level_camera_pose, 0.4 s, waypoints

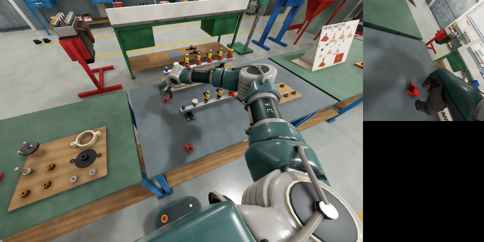R -88 519 585, 13 98 17, -81 1 58, 22, tips 15 21 124, 15 73 125, 6 43 74, -10 40 66, -22 39 59. Base. Camera 554, 0 80 59, 100 0 0
R478630396513598517419501558022t500500500i500500500m500500500r500500500l500500500 B500500500

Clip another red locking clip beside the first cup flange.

R477635396513598516419501559013t500506500i500493500
